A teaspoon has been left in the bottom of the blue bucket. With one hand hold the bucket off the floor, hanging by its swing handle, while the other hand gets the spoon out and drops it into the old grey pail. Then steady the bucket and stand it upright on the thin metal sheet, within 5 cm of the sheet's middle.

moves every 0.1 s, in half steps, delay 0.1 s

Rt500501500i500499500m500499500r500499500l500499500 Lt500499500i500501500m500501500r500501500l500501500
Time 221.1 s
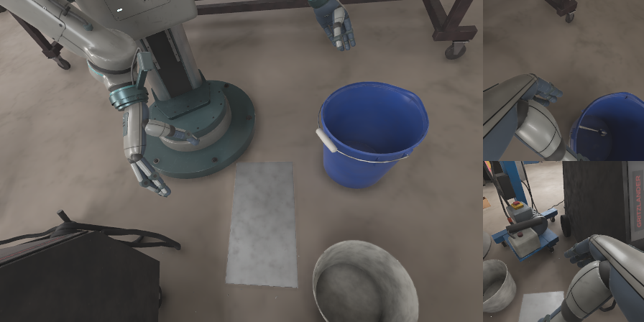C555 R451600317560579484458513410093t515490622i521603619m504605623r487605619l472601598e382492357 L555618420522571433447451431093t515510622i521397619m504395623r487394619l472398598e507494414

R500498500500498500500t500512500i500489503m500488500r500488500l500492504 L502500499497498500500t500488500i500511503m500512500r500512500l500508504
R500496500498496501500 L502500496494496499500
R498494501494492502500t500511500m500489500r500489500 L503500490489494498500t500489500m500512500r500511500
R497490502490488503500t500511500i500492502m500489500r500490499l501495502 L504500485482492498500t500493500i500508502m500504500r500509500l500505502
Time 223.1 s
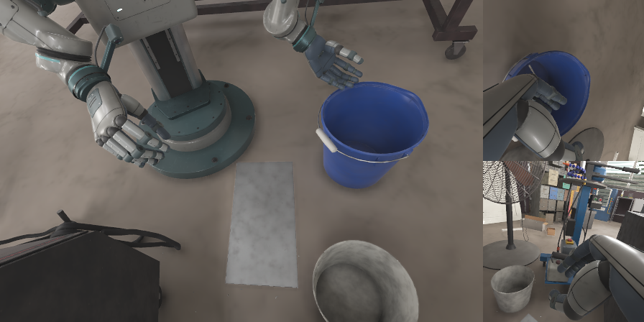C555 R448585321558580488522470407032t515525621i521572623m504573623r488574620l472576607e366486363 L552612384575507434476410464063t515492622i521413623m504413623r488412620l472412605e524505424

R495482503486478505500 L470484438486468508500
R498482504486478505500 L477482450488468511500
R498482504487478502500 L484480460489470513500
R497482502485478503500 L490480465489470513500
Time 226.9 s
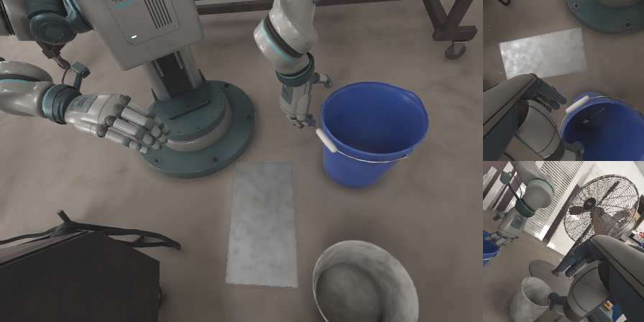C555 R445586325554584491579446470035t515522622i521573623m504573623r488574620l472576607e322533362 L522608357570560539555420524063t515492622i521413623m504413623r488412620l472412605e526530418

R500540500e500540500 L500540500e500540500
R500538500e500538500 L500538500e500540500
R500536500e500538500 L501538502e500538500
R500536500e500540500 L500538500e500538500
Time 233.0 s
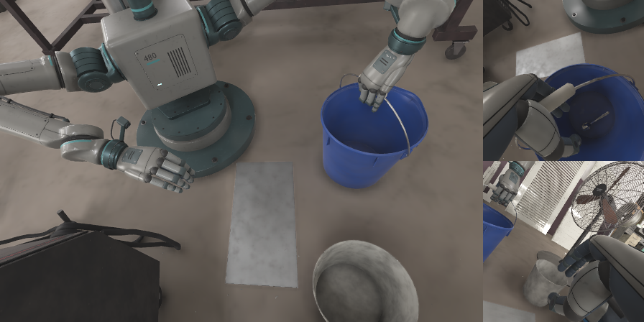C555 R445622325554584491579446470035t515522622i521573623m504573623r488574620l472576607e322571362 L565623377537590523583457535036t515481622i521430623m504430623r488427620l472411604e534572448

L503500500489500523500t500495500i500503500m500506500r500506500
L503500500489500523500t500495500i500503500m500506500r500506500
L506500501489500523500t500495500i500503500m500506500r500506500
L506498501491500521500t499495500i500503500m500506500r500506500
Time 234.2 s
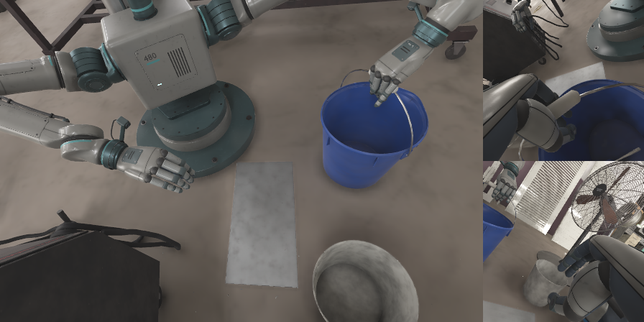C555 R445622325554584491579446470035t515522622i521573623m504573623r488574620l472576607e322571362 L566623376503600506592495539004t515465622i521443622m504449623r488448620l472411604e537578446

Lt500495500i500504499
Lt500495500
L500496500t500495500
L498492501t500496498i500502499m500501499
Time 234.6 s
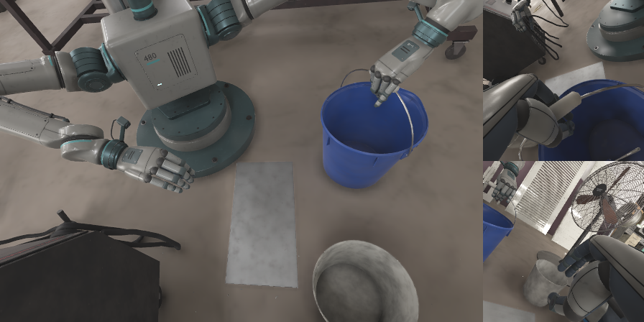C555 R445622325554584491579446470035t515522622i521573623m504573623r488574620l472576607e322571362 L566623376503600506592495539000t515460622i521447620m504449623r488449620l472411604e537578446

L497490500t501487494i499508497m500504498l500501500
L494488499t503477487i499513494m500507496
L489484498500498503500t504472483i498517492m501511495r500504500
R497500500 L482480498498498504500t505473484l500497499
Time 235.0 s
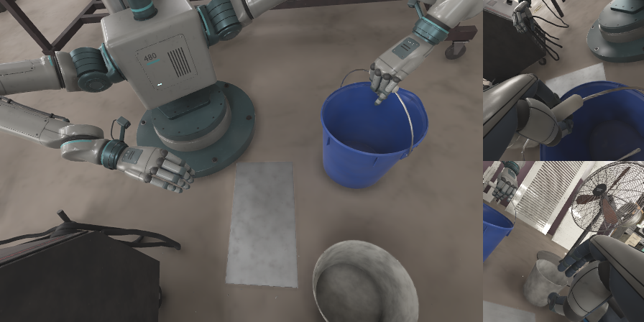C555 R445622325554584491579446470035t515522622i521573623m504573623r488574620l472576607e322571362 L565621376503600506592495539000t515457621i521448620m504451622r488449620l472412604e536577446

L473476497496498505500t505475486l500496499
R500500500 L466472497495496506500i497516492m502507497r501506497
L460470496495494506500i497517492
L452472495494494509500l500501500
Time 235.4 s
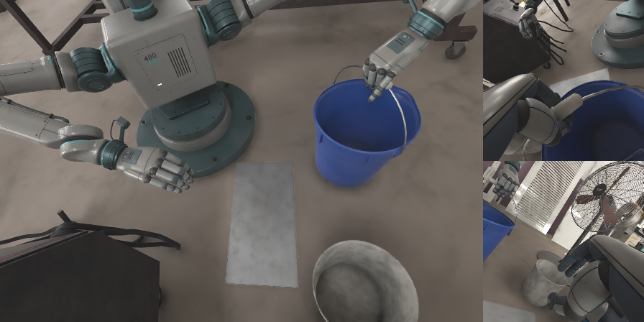C555 R445622324554584491579446470035t515522622i521573623m504573623r488574620l472576607e321571362 L560617376499600503591500542000t515454620i523449620m504454621r488452620l472408603e536577450

L444472493493494510500t504474485i498519491m499507496r500501500
L435472495491492511500r500498501
L429472494491492511500l500497499
L421474492490492514500t503474485r500500499l500496498
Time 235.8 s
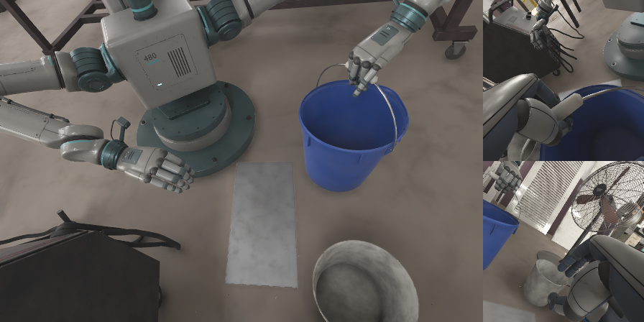C555 R445622324554584491579446470035t515522622i521573623m504573623r488574620l472576607e321571362 L545611374491600497588510547000t516455621i522448620m507454622r488453619l472409603e537583459

L417476493489490515500r500502499
R501498502497496500500 L414478493489490515500r500502499
R502496506494492502500 L414480493489490515500r500501500l500495498
R504492509491486501500 L415484491489490515500l500494498
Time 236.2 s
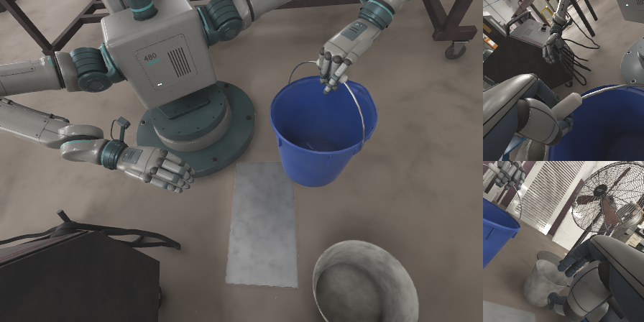C555 R445622325554584491579446472035t515522622i521573623m504573623r488574620l472576607e320574361 L527606372481598489583522551000t516455621i522448620m507454622r488453619l472405601e537592466

R505486511487480502500 L415484491487490516500t502475485
R503484510485474503500 L414486493489490515500l500499500
R504480517482470503500 L414488493489490515500
R507482520482468503500 L415488491487490516500
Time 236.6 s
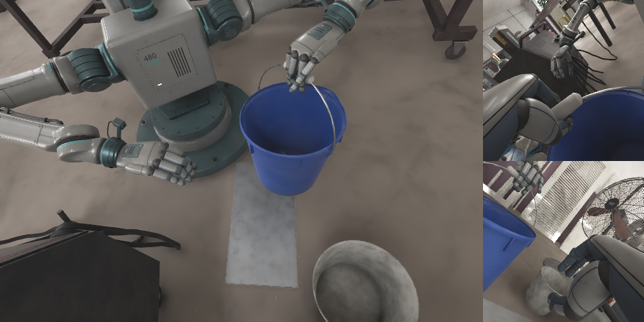C555 R446619327553584491583446488035t515522622i521573623m504573623r488574620l472576607e318584359 L510604370473594480577533555000t516455621i522448620m507454622r488453619l472400599e537598469

R509480520481468501500 L414490493487490516500l500501501
R511484522481468501500 L421492492489490515500t502475486e496516512
R513488525481468501500 L425494492489492513500l500501501
R514492530481468501500 L435496492491492511500l500501501
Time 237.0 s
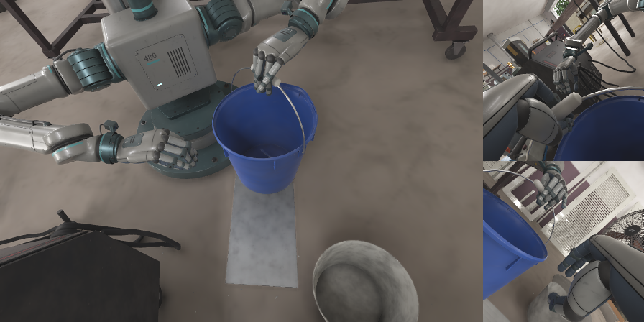C555 R448615332554584493583447516035t515522622i521573623m504573623r488574620l472576607e320587356 L491601368465589470568546557000t516455621i522448620m507455622r488453619l472401600e536603472

R516494533481468501500 L442496495491492511500
R517496534482468498500 L450496496493494510500l500501501
R518498532482468498500 L458496496493496507500
R515498528484472499500 L465496495495496506500t501475486l500501501
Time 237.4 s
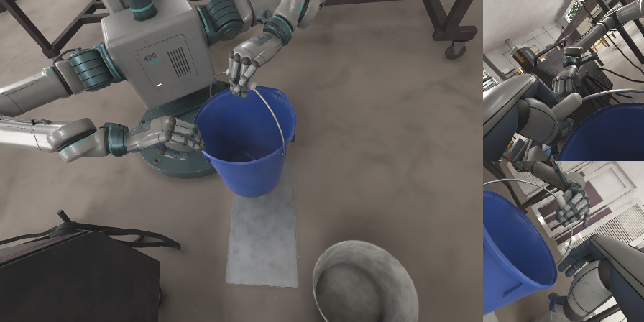C555 R452614340556582494575452547035t515522622i521573623m504573623r488574620l472576607e326586351 L477600366460583462561555557000t516455621i522448620m507455622r488453619l472403601e535604473

R514498527487476499500 L473498497496496505500
R508498519490484500500 L480498499i498520491l500501501
R505498511493490500500 L487498499497498502500
Ll500501501
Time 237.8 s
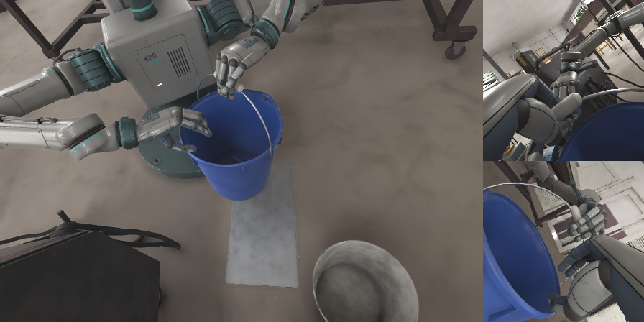C555 R454613344557582495566457562035t515522622i521573623m504573623r488574620l472576607e329585349 L471600365458581460558558557000t516456621i521448620m507455621r488453619l472404601e535604473

hold
Ll500501501
hold
R501502502 Ll500501501
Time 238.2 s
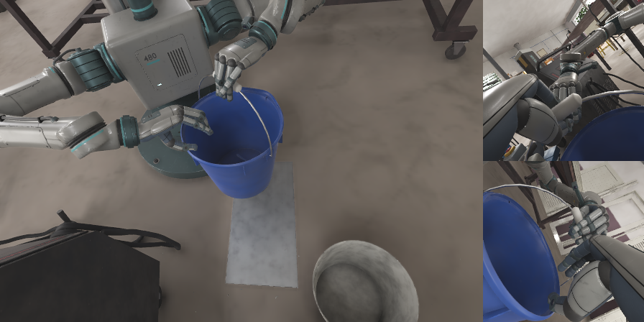C555 R454613345557582496565458563035t515522622i521573623m504573623r488574620l472576607e329585348 L471600365458581458557559557000t516456621i521449620m507455621r488453619l472405602e535604473

R503508508502500503500
R508516514506498505500 Ll500502501
R515526524509498509500
R523540535512496514500
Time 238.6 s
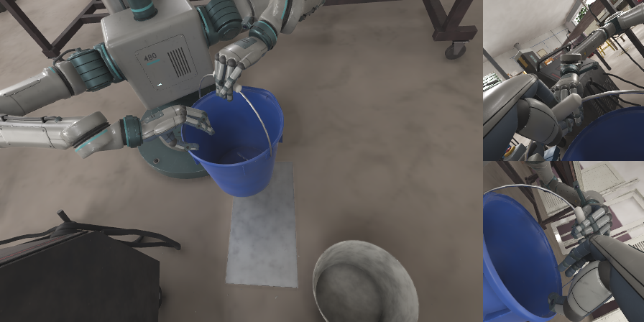C555 R455616347555584499566458562035t515522622i521573623m504573623r488574620l472576607e332584347 L471600365458581458557559557000t516456621i521449620m507455621r488453619l472407603e535604473

R528550546514496517500 Ll500502501
R531560551517496520500
R535562553515496521500 Lt501474486
R539562551515494524500 Ll500502501
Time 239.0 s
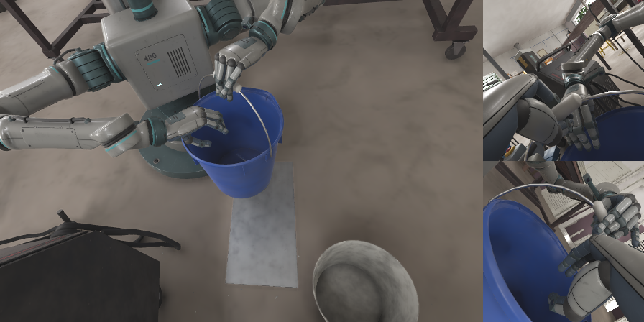C555 R460626356545589508569460560035t515522622i521573623m504573623r488574620l472576607e339582343 L471600365458581458557559557000t516456621i521449620m507455621r488453619l472409603e535604473

R544558548510494525500
R547558545506496525500 Lt500474485
R550560543502496528500 Ll500502501
R551560540501496529500
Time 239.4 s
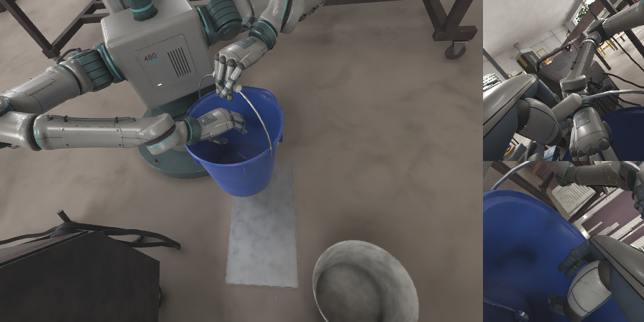C555 R469640367526595517574469560035t515522622i521573623m504573623r488574620l472576607e358578337 L471600365458581458557559557000t516456621i521449620m507456621r488453619l472410604e535604473

R540562533497498527500
R529564524493500525500 Ll500502500
R515566514488502521500
R503568508484502519500 Ll501500500
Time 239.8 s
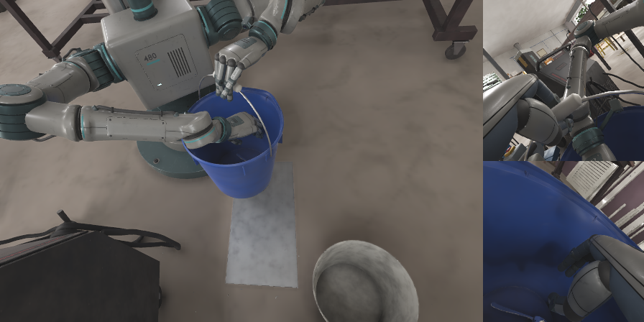C555 R477653374506599516577486562035t515522622i521573623m504573623r488574620l472576607e380573338 L471600365458581458557559557000t516456621i521449620m506456621r488453619l472412605e535604473

R497568502482502516500 Ll500496499
R496570501480502517500 Ll500495499
R494564499480502514500 Li498520490l500499500
R496560501484502512500
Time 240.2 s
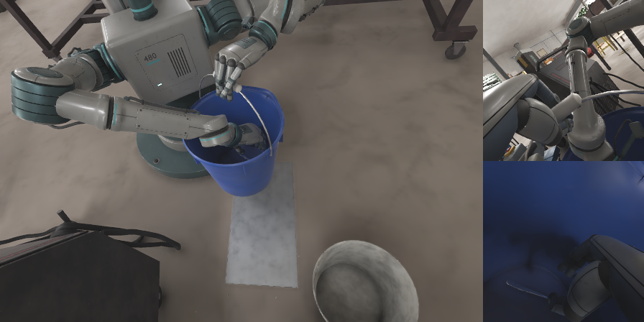C555 R476669375492600503579505561035t515522622i521573623m504573623r488574620l472576607e395570343 L471600365458581458557559557000t516456621i521449620m506456621r488453619l472410604e535604473

R497552500489502508500
R498538501493502505500 Lt499475486l500502501
R498522501
R500512500498500501500
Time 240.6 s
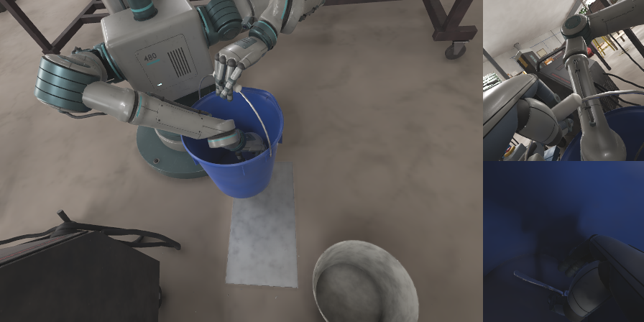C555 R475680374485599494579515559035t515522622i521573623m504573623r488574620l472576607e404570347 L471600365458581458557559557000t516456621i522449620m507456621r488453619l472411604e535604473

R500506500 Ll500502500
hold
Ll500501500
Ll500496499
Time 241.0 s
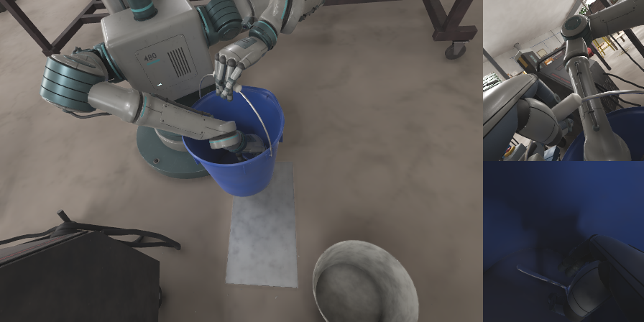C555 R475682375484599494579516559035t515522622i521573623m504573623r488574620l472576607e405570348 L471600365458581458557559557000t516456621i522449620m507456621r488453619l472414605e535604473

R500500500 Ll500494499
R500502500500498500500 Ll500496499
R500506500500494500500 Ll500499500
R502508499
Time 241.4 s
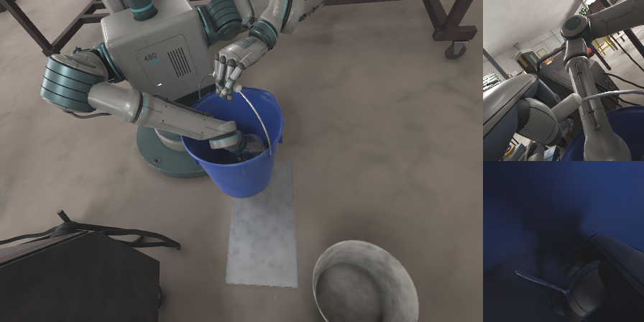C555 R475682375484599494579516559035t515522622i521573623m504573623r488574620l472576607e405570348 L471600365458581458557559557000t516456621i522449620m507456621r488453619l472409604e535604473

R503510500 Ll500501501
R501510502
R500510500 Ll500502501
R500510500
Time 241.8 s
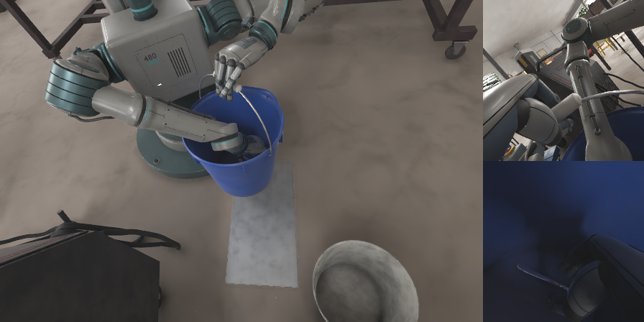C555 R476684375485599493578516561035t515522622i521573623m504573623r488574620l472576607e406573347 L471600365458581458557559557000t516456621i522449620m507456621r488453619l472410604e535604473

R500510500
R500510500 Ll500502501
R500510500
R500510500
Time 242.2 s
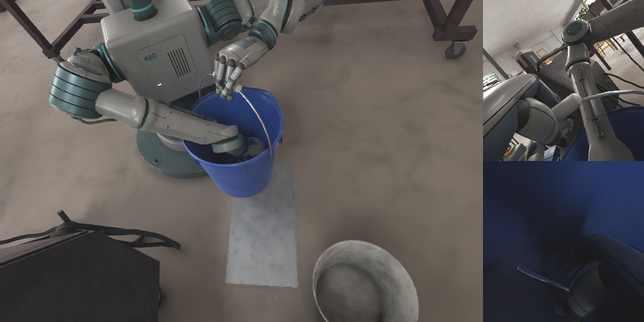C555 R476687375485599493578516561035t515522622i521573623m504573623r488574620l472576607e407574347 L471600365458581458557559557000t516456621i522449620m507456621r488453619l472412605e535604473

R500510500 Ll500502500
R500510500
R500510500 Ll500501500
R500498500 Lt498475486l500496499
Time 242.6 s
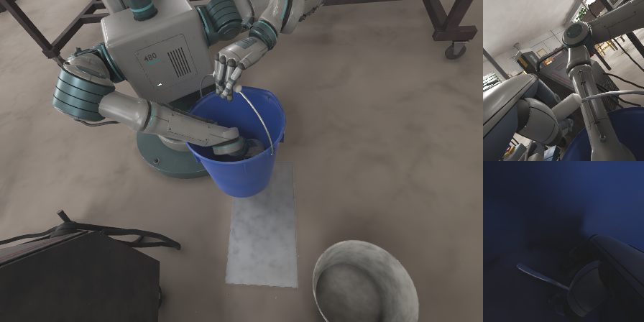C555 R476689375485599493578516561035t515522622i521573623m504572622r488574620l472576607e408575347 L471600365458581458557559557000t516456621i522449620m507456621r488453619l472415605e535604473

Rm500502501 Ll500494499
Ll500496499
Ll500499500
hold
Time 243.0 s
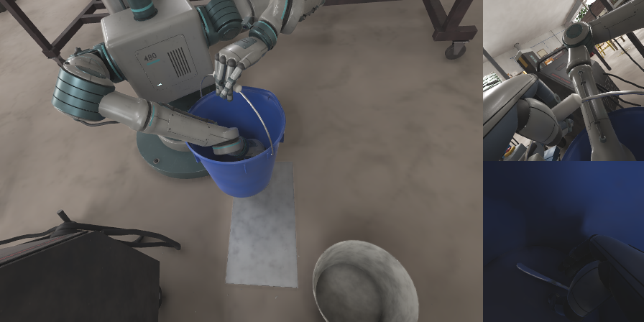C555 R476688375485599493578516561035t515522622i521573623m504573623r488574620l472576607e408575347 L471600365458581458557559557000t516456621i522449620m506456621r488453619l472410604e535604473

Ll500501501
Rt500505500i500496500m500496500r500494500l500491501 Ll500502501
R502502503500500497500m500495500 Li497520490
R505504504501500494500i500496500r500494500
R505504504503500493500t500504500i500495500m500495500r500494500l501500500 Ll500502501
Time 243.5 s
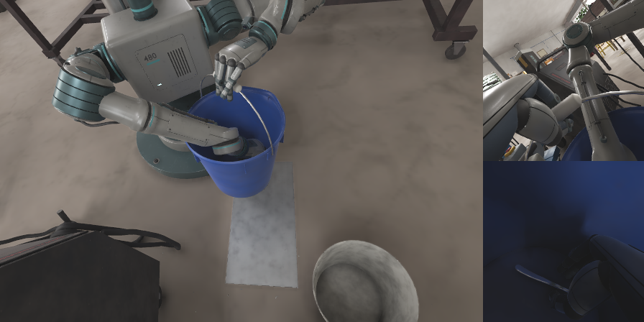C555 R476689375487599494578514561027t515527622i521569623m504568623r488568620l472567608e407576346 L471600365458581458557559557000t516456621i522449620m506456621r488453619l472412605e535604473

R505504504503500493500t500503500m500496500r500494500l500503500
R505504504501500494500t500504500i500495500m500496500r500494500l500500499
R505504507501500494500t500504500i500495499m500496500r500494500l500502500 Ll500502500
R505502507503500493500t500504500i500495499r500494500l500499500
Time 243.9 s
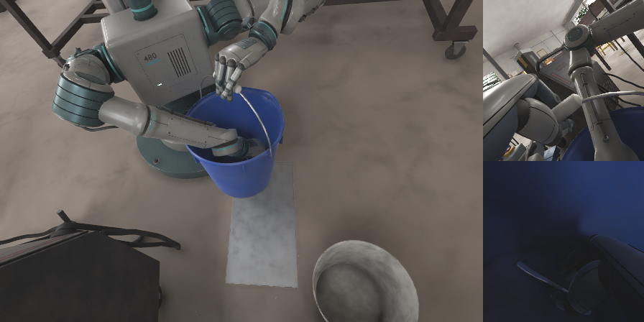C555 R478689376491599495578510561019t515530622i521564623m504563622r488562620l472568608e407577345 L470601365458581458557559557000t516456621i522449620m506456621r488453619l472414605e535604473

R505502504501498494500t500504500i500496499m500497501r500494500l500495500
R504502502501500494500t500504500i500499500m500497501r500494500l500498500 Ll500496499
R501502502t500504500m500497501r500494500 Ll500494499
Rt500504500m500496500l500492500
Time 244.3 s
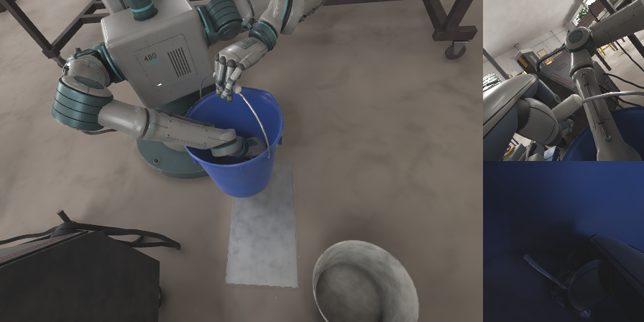C555 R479689377495600496579506561009t515535622i521561622m504557623r488554620l472567608e405579344 L470601365458580458557559556000t516456621i522450620m506456621r487453619l472412604e535604473

Rt500504500i500499500m500496500l500492500
Rt500504500m500496500l500491499 Ll500501500
Rt500501500i500503501r500502500l501494499
Rt501511495i500497499m500498498l500498500
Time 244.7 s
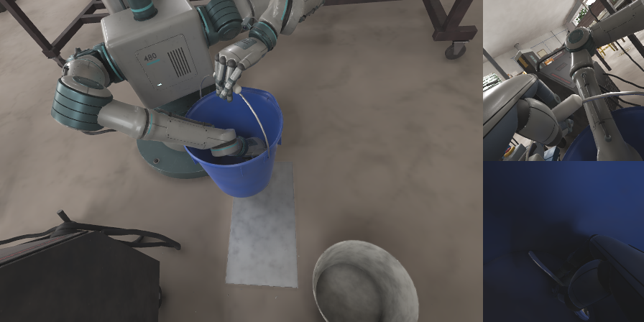C555 R479689377495600496579506561005t515537622i521560622m504554623r488552620l472558608e405579344 L470601365458580458557560556000t516456621i522450620m506456621r487453619l472410604e535604473

Rt503522489i499490497m500495497 Ll500497499
Rt504529484i499485495m500493496 Ll500496499
R500504500500500500500t503524487m501491495
R499502498t502518491i500487496m501490495l500499500
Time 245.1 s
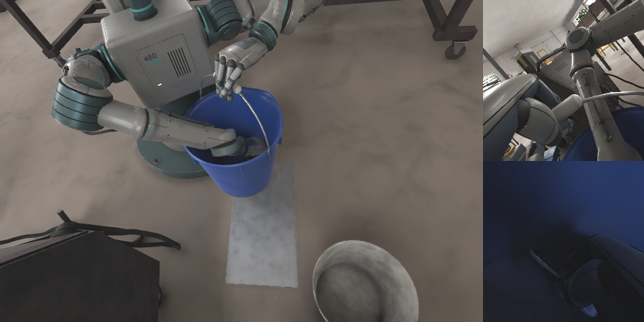C555 R479689377495600496579506561000t516545618i521558622m504554622r487554620l472557608e405579344 L470601365458580458557560556000t516456621i522450620m506456621r487453619l472408603e535604473

R499498498m501489495 Ll500501500
R496494498500500503500
R495486496499502506500t502519491i499485495m500487495r500498499l500498500
R494478495497502507500 Ll500497499
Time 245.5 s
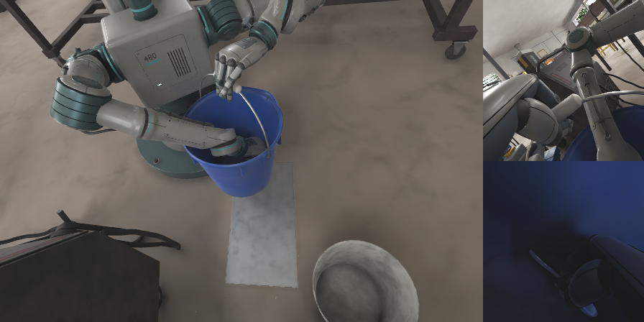C555 R478688377494600496579507561000t516545619i522558622m504554622r487554620l472556607e405578344 L471600365458580458557560556000t516456621i522450620m506456621r487453619l472408603e535604473

R493472493497502507500t502521490i498484494m501487494r500497500l500497500 Ll500496498
R493468493499502508500
R494462492
R495458493502500503500 Lt498475486l500496498
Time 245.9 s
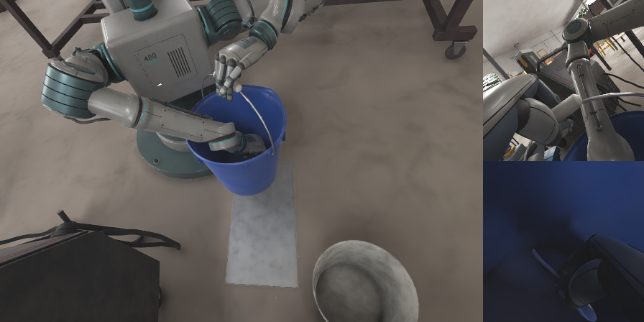C555 R476682375489599495579512560000t516545620i520558622m501552622r487551620l472553607e404572346 L471600365458581458557559557000t516456621i522450620m506456621r488453619l472405601e535604473

R497448495506500498500 Ll500495498
R500442497511500492500
R503430498518498487500t501520489i501482494m504488493
R503426498520496483500
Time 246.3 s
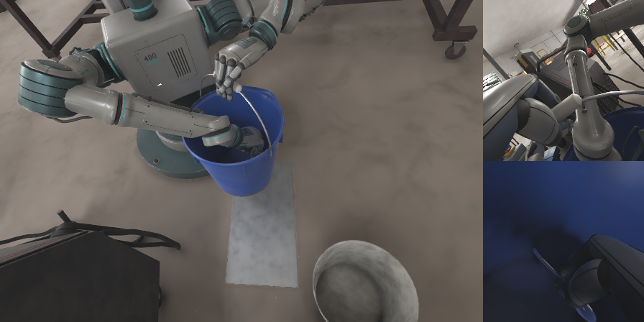C555 R476670375492600501579506561000t516545620i520559622m502552622r487551620l472553607e397569344 L471600365458581458557559557000t516456621i522450620m506456621r488453619l472400599e535604473

R502424496521496481500 Lt497475486l500501501
R497424492518498480500t500522489i497485494r500498499
R484428484514500478500
R471430476509500474500 Li497520489l500501501
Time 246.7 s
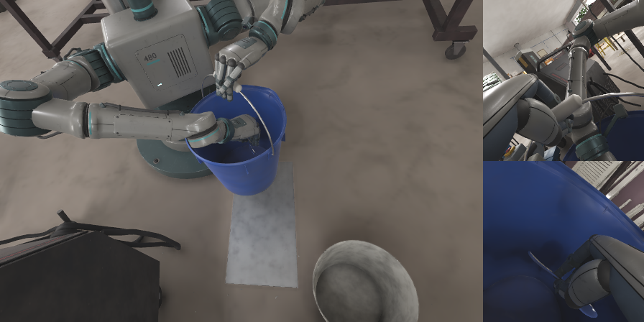C555 R477653374507599515577485562000t516544620i522557622m502551622r487551620l472553607e381573338 L471600365458580458557559557000t516456621i522450620m506456621r488453619l472401600e535604473

R458434466505502472500
R449434460501504470500 Ll500501501
R446436455495504469500t500520489i500483494m503488493r501499499 Ll500501501
R448436451492504471500
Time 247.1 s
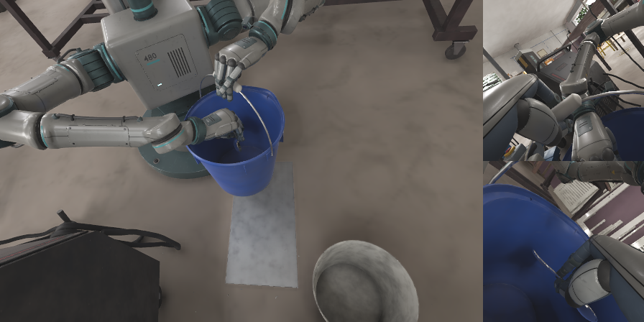C555 R468638366529594516573467560000t515545620i520558622m502551622r487549619l472553607e359577337 L471600365458580458557559557000t515456621i522450620m506456621r488453619l472402600e535604473

R454434449490504475500 Ll500501501
R459432446487506478500m500489494r500498499
R466434446483506480500 Ll500501501
R471436442482506481500t499517492i501488496m498492496r500499500
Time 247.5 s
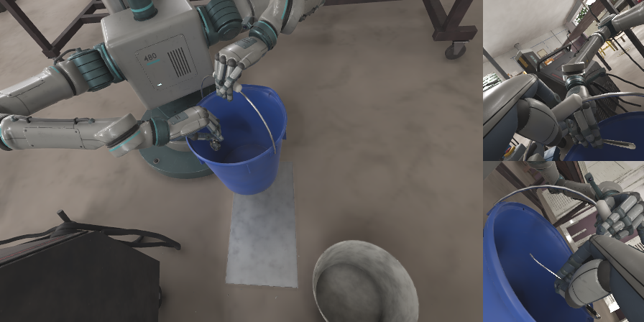C555 R458622353549587504568459561000t515544620i520555621m508550621r488548618l472553607e335582345 L471600365458580458557559557000t515456621i522450620m506456621r488453619l472403601e535604473

R484446440481506484500t499513494i501493498m497495498r500501500 Ll500501501
R501460436481510487500m497497499
R521476433479512491500t499515493i499491497m499495498r500499500l501499500 Ll500501501
R536488430478514493500r500499500l501498500
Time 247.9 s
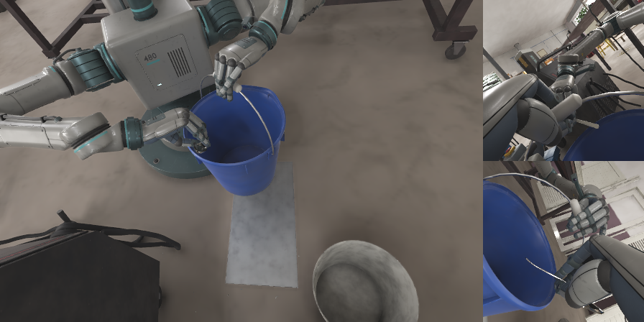C555 R458613340557582491567460562000t515544621i521555621m505550622r488549618l472553607e332583347 L471600365458581458557559557000t515456621i522450620m506456621r488453619l472404601e535604473

R548496426479518495500t500517493i499490497m500494498r500498499 Ll500501501
R553502426480520497500t501520491i500489496m500493497r501497499l500499500
R556502426478518496500t501523488i500488495m500492496 Ll500501501
R556504426478518496500t502524487i499487495r501497499
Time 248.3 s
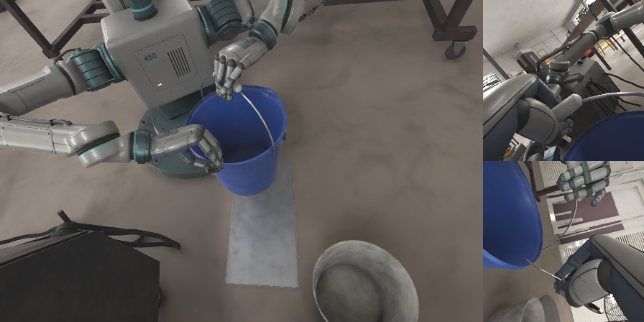C555 R468612323557577471574467559000t515544621i521555621m504549622r488548618l473551606e340579343 L471600365458581458557559557000t515456621i522450620m506456621r488453619l472405602e535604473

R557510428479518495500t501525487i498486494m501491496l500499500 Ll500501501
R557516432479518495500r500497498
R562528439480518497500t502524488i500485494 Li497520489l500501501
R563536448480516497500
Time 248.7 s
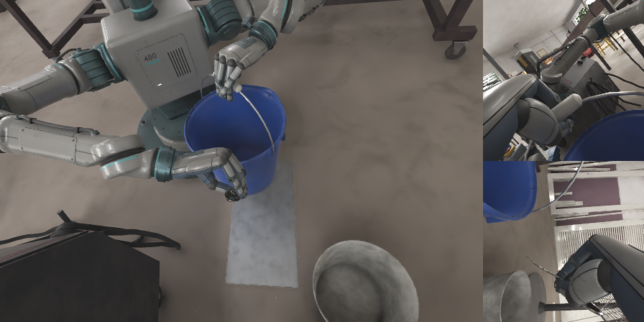C555 R482615306554569451581474553000t515545621i519555621m506549623r488546617l472550606e356574339 L471600365458581458557559557000t515456621i522450620m506456621r488453619l472407603e535604473

R564548452482516496500t501524487r500499500 Ll500502501
R565554456482516496500t500524487
R568558457482514496500
R569560459483514497500 Ll500502501
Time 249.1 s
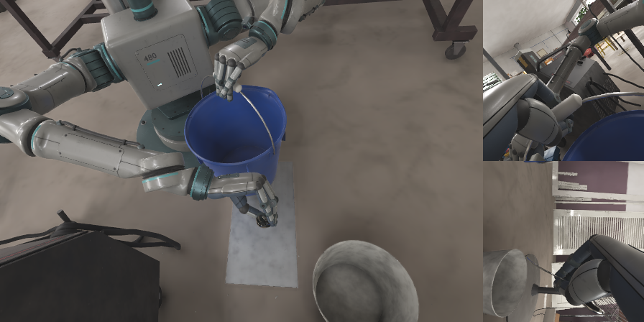C555 R495624296550561438585478547000t516545621i521555621m507549623r488547618l472550606e369574337 L471600365458581458557559557000t515456621i522450620m506456621r488453619l472409603e535604473

R569560459483514497500r501497499
R569558459482516496500
R565560456485516496500 Ll500502501
R564556459485514496500
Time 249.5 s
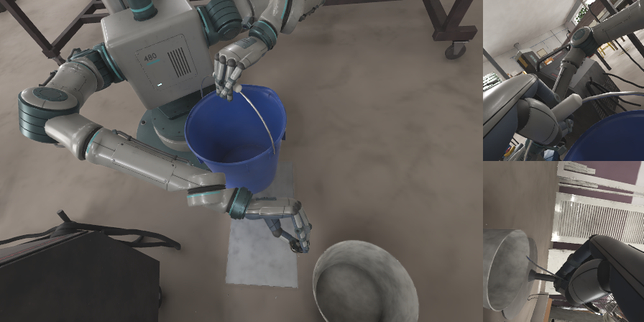C555 R509637287544552427589481540000t516545621i521555621m507549623r489547618l472550606e390578338 L471600365458581458557559557000t515456621i522450620m506456621r488453619l472410604e535604473

R559552466485512496500r500497498
R549542472486510498500t499523487 Ll500502501
R535530480492508499500
R521518488494504499500r500499499
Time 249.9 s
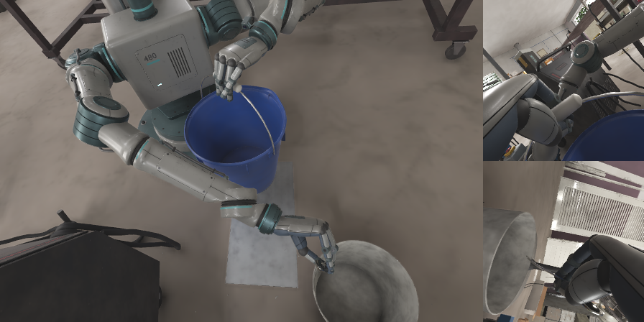C555 R521646279539543419592483535000t516545621i521555621m507549623r488546617l472550606e408591342 L471600365458581458557559557000t515456621i522450620m506456621r488453619l472413605e535604473

R509510496t498519490i499488496m498493496 Ll500502500
Rt498516492i499490496m498494496
Rt497515493i499491497m499494497r500499500
Rt498515493i499490496m500494497 Ll500496499
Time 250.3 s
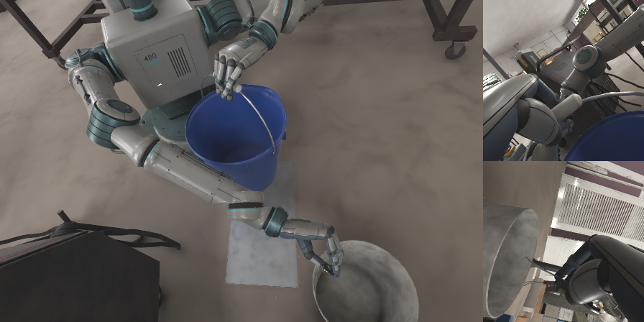C555 R523648278538542417592483534000t515545621i521555621m504548622r488547617l472550606e412595344 L471600365458581458557559557000t515456621i522450620m506456621r488453619l472415605e535604473

Rr500499500 L501498502l500494499
R503502500497500500500 L507498503
R506504501496500501500 L511498502l500499500
R510508500494500502500 L515498504
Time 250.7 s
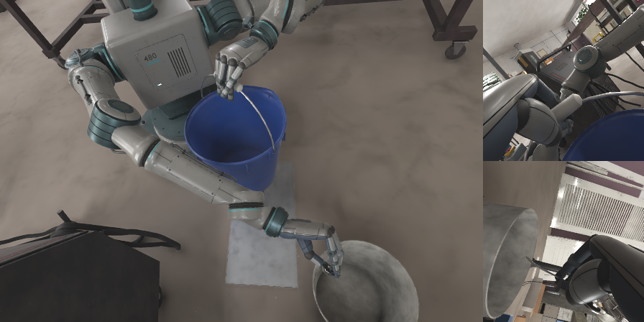C555 R523648278538541417592483534000t514545621i520554621m503548622r488547618l472550606e412595344 L471600365458581458557559557000t515456621i522450620m506456621r488453619l472409604e535605473

R512510499491500504500t500516493i500491497r501498499 L518498504i497521489
R516516501487498506500 L518498504l500502501
R520518503485498506500 L518498504
R521518502483498504500t499515493 L518498504
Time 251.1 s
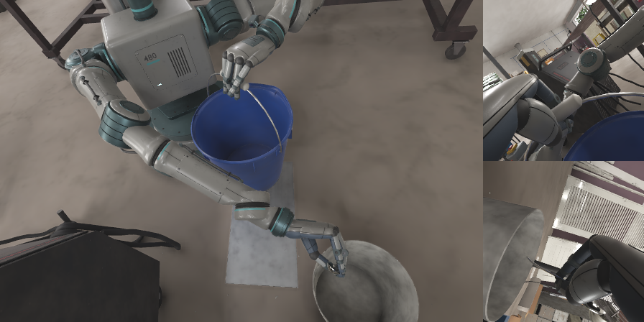C555 R526651278538536414593489536000t514545621i520555621m503548622r489546618l472550606e416599347 L475601366458580458557559557000t515456621i522450620m506456621r488453619l472411604e534607474

R520518501485498506500 L517496503l500502500
R517516500486500505500t500515493 L517496503
R514512502490500503500 L518496504l500501500
R508508501494498502500 L515498504l500496499
